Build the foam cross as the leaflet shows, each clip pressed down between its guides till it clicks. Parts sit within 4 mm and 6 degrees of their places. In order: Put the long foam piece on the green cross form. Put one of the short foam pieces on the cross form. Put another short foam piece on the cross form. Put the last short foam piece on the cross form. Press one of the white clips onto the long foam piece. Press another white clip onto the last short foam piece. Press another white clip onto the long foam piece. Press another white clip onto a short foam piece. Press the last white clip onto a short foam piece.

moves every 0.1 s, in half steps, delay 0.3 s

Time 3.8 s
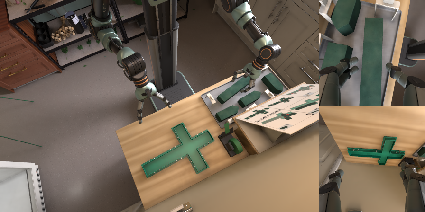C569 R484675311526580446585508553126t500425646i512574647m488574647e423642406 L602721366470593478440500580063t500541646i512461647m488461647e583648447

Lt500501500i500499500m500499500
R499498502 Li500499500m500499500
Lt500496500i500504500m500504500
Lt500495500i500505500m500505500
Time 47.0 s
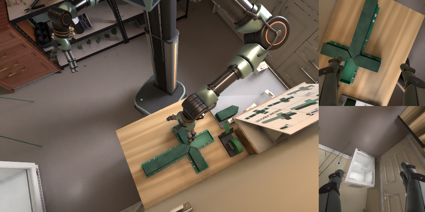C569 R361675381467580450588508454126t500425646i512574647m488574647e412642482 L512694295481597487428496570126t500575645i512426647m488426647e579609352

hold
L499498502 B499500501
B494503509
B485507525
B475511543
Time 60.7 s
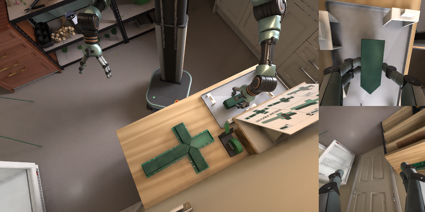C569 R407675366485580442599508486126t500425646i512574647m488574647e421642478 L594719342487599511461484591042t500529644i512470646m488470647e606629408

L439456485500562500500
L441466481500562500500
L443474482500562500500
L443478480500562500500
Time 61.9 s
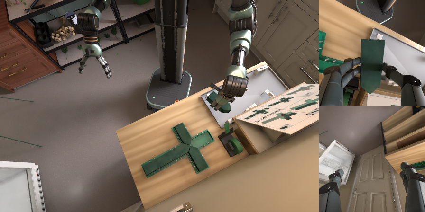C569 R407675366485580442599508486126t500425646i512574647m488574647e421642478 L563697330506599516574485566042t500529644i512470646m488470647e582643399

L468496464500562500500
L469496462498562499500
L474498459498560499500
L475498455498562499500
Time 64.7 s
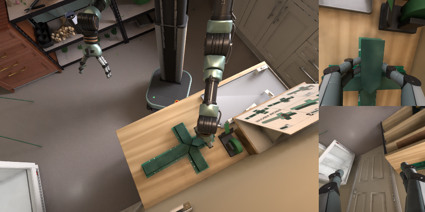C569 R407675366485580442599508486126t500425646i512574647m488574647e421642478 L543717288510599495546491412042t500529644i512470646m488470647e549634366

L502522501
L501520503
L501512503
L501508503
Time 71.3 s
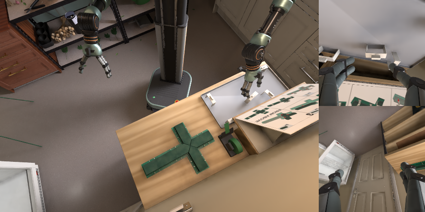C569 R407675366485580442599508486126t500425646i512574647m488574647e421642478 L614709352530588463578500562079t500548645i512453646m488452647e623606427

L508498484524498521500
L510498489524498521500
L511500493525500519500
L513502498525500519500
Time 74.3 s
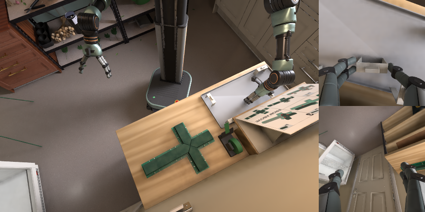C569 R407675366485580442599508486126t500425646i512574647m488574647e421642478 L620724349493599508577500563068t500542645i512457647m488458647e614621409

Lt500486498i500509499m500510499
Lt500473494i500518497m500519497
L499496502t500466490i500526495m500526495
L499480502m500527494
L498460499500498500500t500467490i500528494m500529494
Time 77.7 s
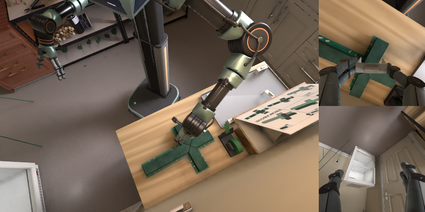C569 R343675371468580450589508455126t500425646i512574647m488574647e395642474 L515703291492599507564500577060t500538645i512461647m488461646e565607345

hold
hold
hold
hold
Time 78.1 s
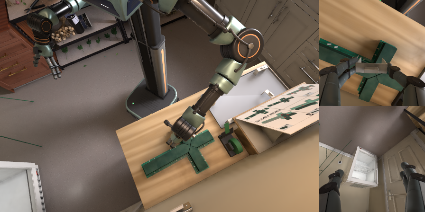C569 R340675373466580450588508453126t500425646i512574647m488574647e392641474 L510703289492599507566500575060t500538645i512461647m488461646e558606339

hold
hold
hold
L494498494500490500500
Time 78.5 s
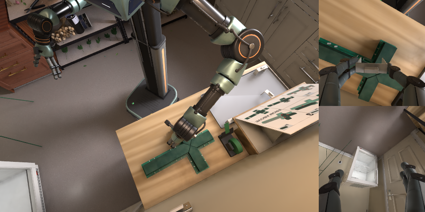C569 R340675373466580450588508453126t500425646i512574647m488574647e392642473 L510703288492599507566500575060t500538645i512461647m488461646e558607340

L481498483500478500500
L465498467500464500500
L454498454500452500500
L448500448500444500500
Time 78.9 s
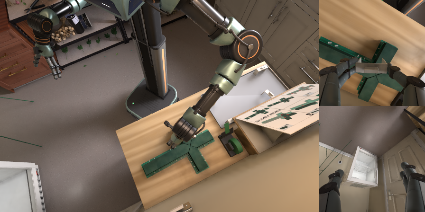C569 R340675373466580450588508453126t500425646i512574647m488574647e392642473 L509703287492599506562500578060t500538645i512461647m488461646e557608340

L446500447498442499500
L448502448498444499500
L450502449498444499500
L448506448498442499500
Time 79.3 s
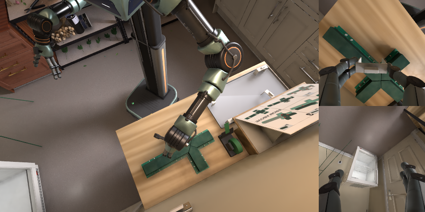C569 R340675373466580450588508453126t500425646i512574647m488574647e392642473 L500704277490599504532500595060t500538645i512461647m488461646e548620340

L448508448498442499500
L449512451500444500500
L451518451500446500500
L462524463498458499500
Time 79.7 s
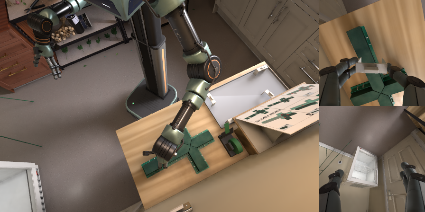C569 R340675373466580450588508453126t500425646i512574647m488574647e392642473 L489705266490599499491500600060t500538645i512461647m488461646e534631336

L476524479498474499500
L490514492498488499500
hold
hold
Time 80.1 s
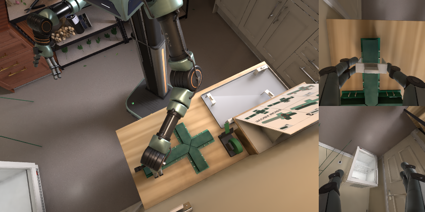C569 R340675373466580450588508453126t500425646i512574647m488574647e392642473 L480709257491599496458500591060t500538645i512461647m488461646e518636331

hold
L500512500
L499526497500498500500
L498534499
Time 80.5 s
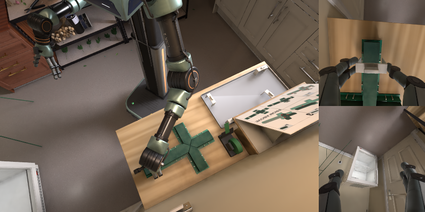C569 R340675373466580450588508453126t500425646i512574647m488574647e392642473 L480711256491599495455500589060t500538645i512461647m488461646e515637331

L499534502
L501532504
L501526503
L499514502
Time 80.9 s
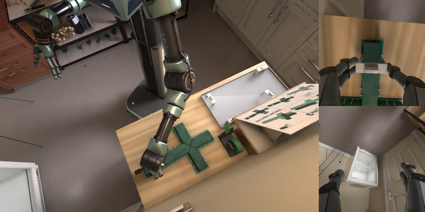C569 R340675373466580450588508453126t500425646i512574647m488574647e392642473 L479716255491599495454500589060t500538645i512461647m488461646e513638330

hold
hold
hold
L502512501
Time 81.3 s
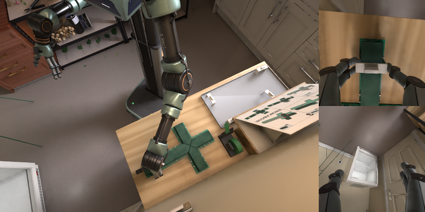C569 R340675373466580450588508453126t500425646i512574647m488574647e392642473 L479721256491599495455500589060t500538645i512461647m488461646e510638330

L502524501
L499530502
L501526503
L503528503500500500500
L503524503
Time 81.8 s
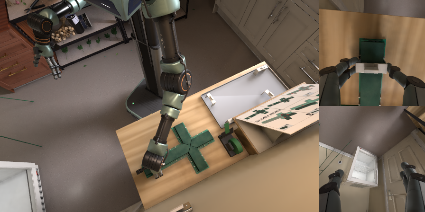C569 R340675373466580450588508453126t500425646i512574647m488574647e392642473 L479724256491599495454500589060t500538645i512461647m488461646e508638329

L503516503
L503506503
L503498503
L501494503
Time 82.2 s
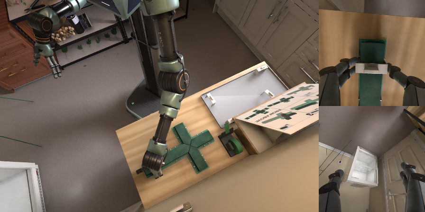C569 R340675374466580450588508453126t500425646i512574647m488574647e392642473 L479724255490599494455501589060t500538645i512461646m488461646e507638328

L501494503
hold
L501494503
hold
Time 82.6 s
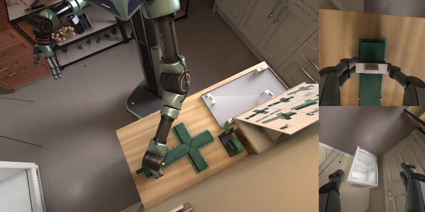C569 R340675373466580450588508453126t500425646i512574647m488574647e392642473 L479724255491599495455500589060t500538645i512461646m488461646e508638330

hold
L501496503
L501498503t500474493i500521496m500521496
Lt500491499i500507500m500507500
Lt500501500i500499500m500499500
Lt500502500i500498500m500498500
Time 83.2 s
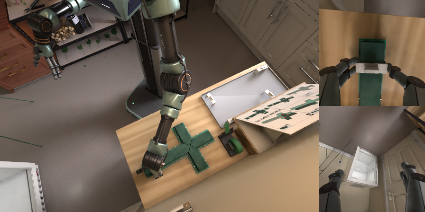C569 R340675373466580450588508453126t500425646i512574647m488574647e392642473 L479724255491599495455501589060t500538645i512461646m488461646e508638330

Lt500503500i500497500m500497500
Lt500503500i500496500m500496500
Lt500506500i500495500m500495500
Li500497500m500497500
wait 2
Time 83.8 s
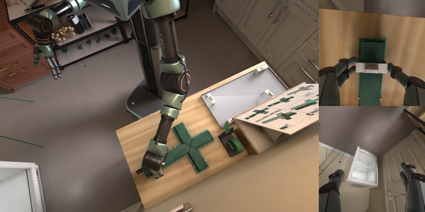C569 R340675373466580450588508453126t500425646i512574647m488574647e392642473 L479724256491599495455500589068t500542645i512457647m488457647e508638330

L499496502
L499480502
L501458503500502500500t500495501i500504500m500504500
L505426504500506500500t500487501i500512500m500512500
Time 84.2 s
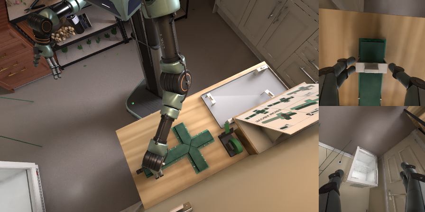C569 R340675373466580450588508453126t500425646i512574647m488574647e392642473 L479724256491599495455500589076t500547645i512455647m488454647e508638330

L507404505501512498500m500512500
L515396512501528496500t500488500i500512500m500512500
L522402516501542496500t500488500i500512500m500512500
L525420519500550494500t500488500i500512500m500512500
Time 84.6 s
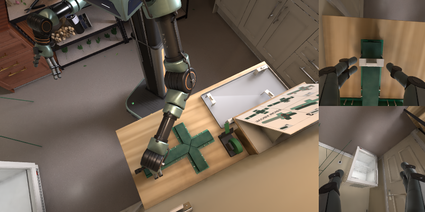C569 R340675373466580450588508453126t500425646i512574647m488574647e392642473 L480713256491599495457501590061t500539646i512461647m488461647e513638331

L527440520500554494500t500495499i500504499m500503499
L526462522500556494500t500485495i500511497m500511497
L528470523500556494500t500496499i500503500m500503500
L528478523498556493500t500487496i500510498m500510498
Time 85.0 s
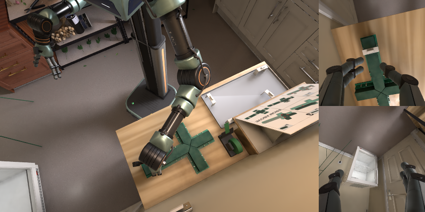C569 R340675373466580450588508453126t500425646i512574647m488574647e392642473 L484695259494600497486502599033t500525646i512475647m488475647e525633331

L529484521498554493500t500505502i500499501m500499501
L526488522496554494500
L526490522496554494500
L521494518497542497500t500503501
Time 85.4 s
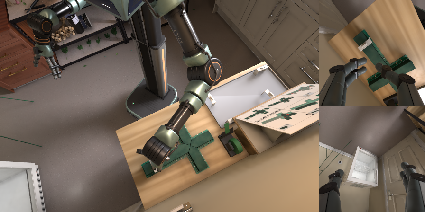C569 R340675373466580450588508453126t500425646i512574647m488574647e392642473 L490690263498600497526503596015t500515643i512482645m488482645e533628331

L515498512499528497500
L508498507498514499500
L502498505
L501498503500500500500
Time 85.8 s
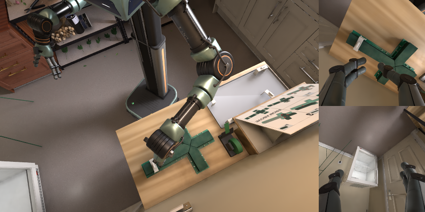C569 R340675373466580450588508453126t500425646i512574647m488574647e392642473 L495688267500600495557504582026t500522645i512479646m488479646e541623333

L499498502
hold
hold
hold
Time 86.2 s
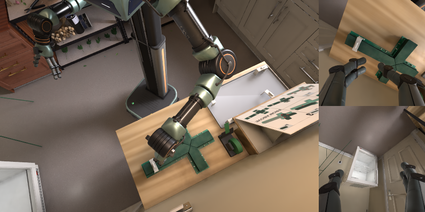C569 R340675373466580450588508453126t500425646i512574647m488574647e392642473 L496689267500600495561504580026t500522645i512479646m488479646e543622333

B500500503
B499501510
B498503522
B497504534
B495505545
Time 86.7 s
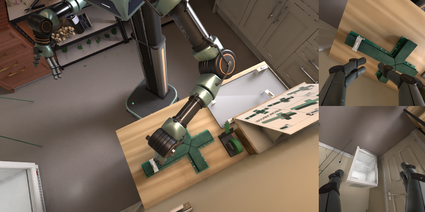C569 R340675372467580450588508454126t500425646i512574647m488574647e392642473 L496688267500600495560504580026t500522645i512479646m488479646e543622334

B494506556
B493507564
B493508570
B492508575
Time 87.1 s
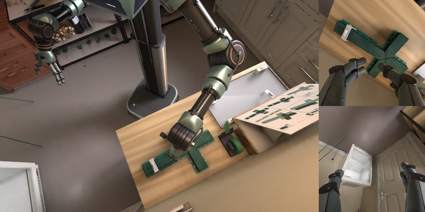C569 R348675360472580447593508463126t500425646i512574647m488574647e389642468 L514688273501600495551504586026t500522645i512479646m488479646e552622342

B492508579
B492508583
B492509581
B492509581
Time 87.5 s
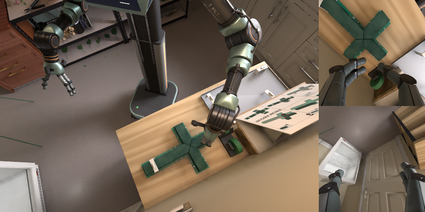C569 R367675341484580442598508483126t500425646i512574647m488574647e385642455 L548688289501600495532504595026t500522645i512479646m488479646e569622364

B492508576
B493507570
B493507563
B495506553
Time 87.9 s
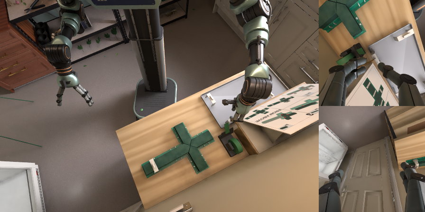C569 R392675323497580440599508507126t500425646i512574647m488574647e383642438 L580689316502600496509504599026t500522645i512479646m488479646e584622393

B496505545
B497504534
B497503522
B499501510
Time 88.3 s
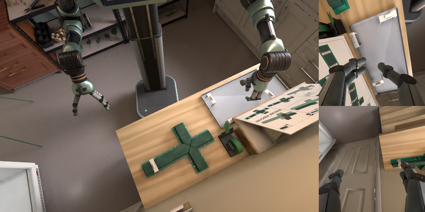C569 R413675315508580440597508524126t500425646i512574647m488574647e384642425 L599688340503600496492504600026t500522645i512479646m488479646e590622418

hold
hold
hold
hold
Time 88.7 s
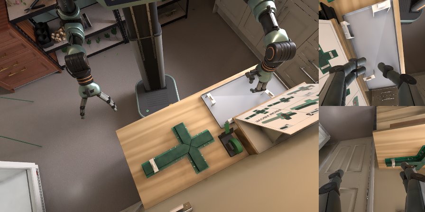C569 R420675313511580441595508529126t500425646i512574647m488574647e385642420 L605689348503600496486504599026t500522645i512479646m488479646e591622428

hold
L511498506501510498500
L525498509499522497500
L542500513498540495500
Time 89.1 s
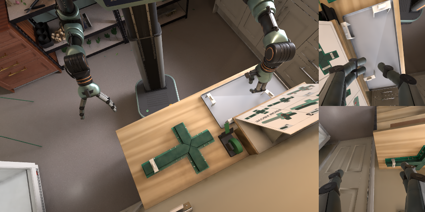C569 R419675312511580441595508529126t500425646i512574647m488574647e385642420 L604688348503600497486504599026t500522645i512479646m488479646e591622428

L555502517498552493500
L563504520496560492500
L567506521496562492500
L567510519496562494500
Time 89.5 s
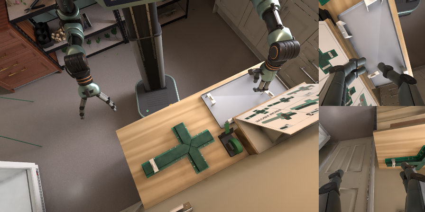C569 R420675312511580441595508529126t500425646i512574647m488574647e385642420 L611689349505600495507505600026t500522645i512479646m488479646e593619429

L566516519494560494500
L561522519494558494500
L557528518494554494500
L554542515495550496500
